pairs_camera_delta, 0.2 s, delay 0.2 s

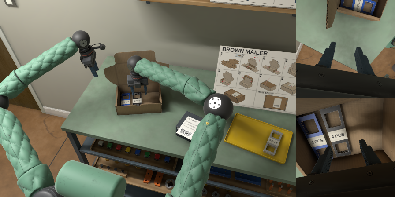R -49 -35 1528, 7 68 73, 100 -8 -3, 59. L -282 -146 1458, 21 68 70, 3 71 -70, 42. Base. Camera 2100, -7 -68 -73

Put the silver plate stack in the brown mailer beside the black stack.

R: position x=+83 y=+3 z=-51 rotation rx=+0.3 ry=+3.0 rz=+3.1 | L: position x=+1 y=+0 z=+0 rotation rx=+0.0 ry=-0.1 rz=+0.1 | base forward=+0 left=+0 turn_left=+0.0
